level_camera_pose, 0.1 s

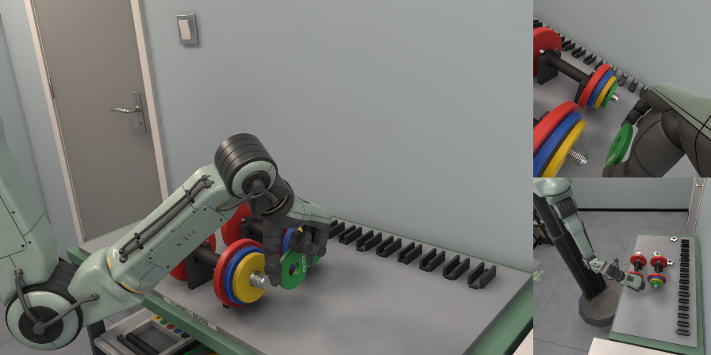R 8 439 791, -8 99 10, 70 -1 71, 41, tips 19 15 149, 18 96 150, 8 54 76, -13 52 67. Base. Camera 554, -3 33 94, 100 8 0
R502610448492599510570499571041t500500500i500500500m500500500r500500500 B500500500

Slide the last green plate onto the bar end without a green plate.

R495612444491599509570500571026t503542490i506456488m500499501r500499501
